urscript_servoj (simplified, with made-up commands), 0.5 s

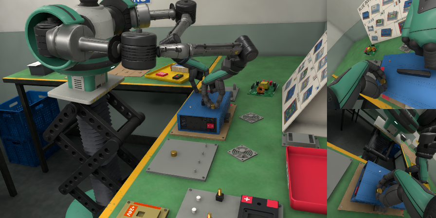R joints 92 10 -94 52 121 -102 -120, 495 -28 92, 0 1 -100, -96 28 0, 9, tips 16 33 124, 24 57 125, 6 57 125, -10 42 56, -22 42 51. L joints 98 38 -105 127 53 -102 129, 414 110 89, 0 0 -100, -78 -63 0, 9, tips 15 -34 123, 24 -58 125, 6 -58 125, -10 -43 56, -22 -42 51. Torso joints 242. Base. Camera 670 -931 492, -34 85 -41, 94 34 -8
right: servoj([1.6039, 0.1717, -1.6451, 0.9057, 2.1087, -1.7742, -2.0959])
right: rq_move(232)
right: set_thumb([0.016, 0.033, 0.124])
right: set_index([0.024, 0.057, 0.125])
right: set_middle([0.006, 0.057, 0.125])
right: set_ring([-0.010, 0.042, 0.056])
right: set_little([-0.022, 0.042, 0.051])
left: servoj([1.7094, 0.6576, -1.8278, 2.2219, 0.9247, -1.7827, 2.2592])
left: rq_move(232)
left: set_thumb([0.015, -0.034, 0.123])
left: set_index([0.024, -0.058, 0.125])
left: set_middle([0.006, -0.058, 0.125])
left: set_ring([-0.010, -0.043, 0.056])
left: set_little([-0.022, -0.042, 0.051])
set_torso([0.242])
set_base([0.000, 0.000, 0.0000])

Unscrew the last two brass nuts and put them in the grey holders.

right: servoj([1.6291, 0.0221, -1.7089, 0.7746, 2.0034, -1.9490, -2.4790])
right: rq_move(255)
right: set_thumb([0.017, 0.058, 0.115])
right: set_index([0.022, 0.047, 0.120])
right: set_middle([0.005, 0.044, 0.119])
right: set_ring([-0.010, 0.043, 0.055])
right: set_little([-0.021, 0.042, 0.051])
left: servoj([1.7940, 0.4943, -1.8855, 2.0477, 1.2171, -1.8755, 2.6453])
left: rq_move(255)
left: set_thumb([0.017, -0.056, 0.115])
left: set_index([0.022, -0.047, 0.120])
left: set_middle([0.006, -0.046, 0.119])
left: set_ring([-0.011, -0.044, 0.055])
set_torso([0.241])
